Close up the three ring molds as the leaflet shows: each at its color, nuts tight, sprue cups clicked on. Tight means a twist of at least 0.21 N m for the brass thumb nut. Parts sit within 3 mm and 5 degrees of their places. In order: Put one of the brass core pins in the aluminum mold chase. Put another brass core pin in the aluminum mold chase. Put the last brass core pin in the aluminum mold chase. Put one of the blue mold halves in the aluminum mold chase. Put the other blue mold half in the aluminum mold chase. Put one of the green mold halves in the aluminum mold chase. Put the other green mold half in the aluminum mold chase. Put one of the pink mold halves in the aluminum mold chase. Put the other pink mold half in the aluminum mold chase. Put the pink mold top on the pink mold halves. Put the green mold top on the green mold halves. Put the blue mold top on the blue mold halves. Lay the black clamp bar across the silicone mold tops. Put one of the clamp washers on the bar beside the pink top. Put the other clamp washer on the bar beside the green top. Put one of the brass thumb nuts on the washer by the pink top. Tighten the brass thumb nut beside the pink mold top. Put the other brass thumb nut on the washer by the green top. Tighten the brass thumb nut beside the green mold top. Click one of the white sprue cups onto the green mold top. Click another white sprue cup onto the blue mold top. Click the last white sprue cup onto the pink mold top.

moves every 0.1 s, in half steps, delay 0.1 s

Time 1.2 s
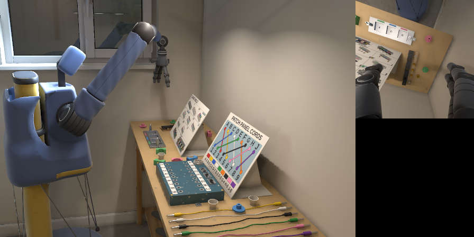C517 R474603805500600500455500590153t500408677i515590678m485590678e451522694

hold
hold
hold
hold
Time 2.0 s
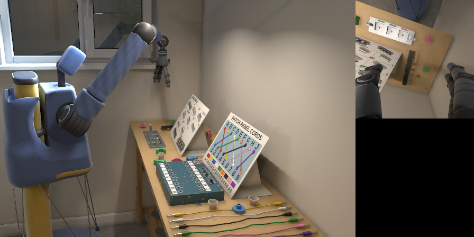C517 R475603803499600501456499590153t500408677i515590678m485590678e451522695

E488507
E461521
E428538
E404551
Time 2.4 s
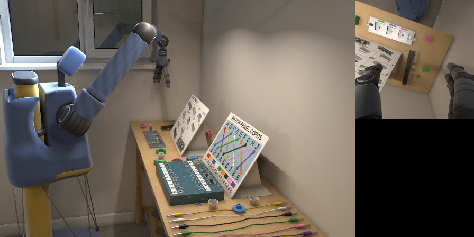C517 R475603804499600501456499590153t500408677i515590678m485590678e451522695

E400553
E418544
E450527
hold
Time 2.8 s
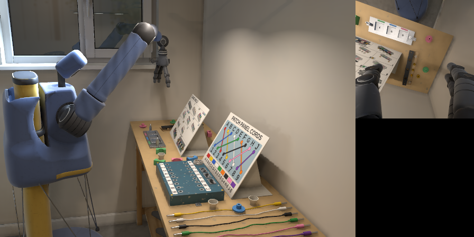C517 R475603803499600501456499590153t500408677i515590678m485590678e451522695

hold
hold
hold
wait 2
R502508502t500506500i500494500m500494500e502502504
